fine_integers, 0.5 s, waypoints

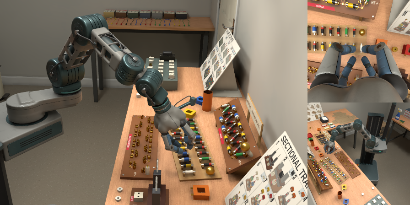R 289 -581 128, 32 -31 -89, -95 -10 -31, 30, tips 0 -24 158, 25 0 157, 0 25 157, -25 0 157. Base. Camera -587 -1161 794, 70 57 -44, 64 -77 1
28873,-58122,12759,22128,-21032,7257,3015,0,-2445,15754,2469,0,15726,0,2470,15726,-2469,0,15726,0,0,0

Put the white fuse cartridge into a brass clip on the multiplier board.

28217,-58371,12533,21560,-21637,7326,3005,0,-2460,15691,2502,0,15678,0,2502,15678,-2502,0,15678,29,0,2
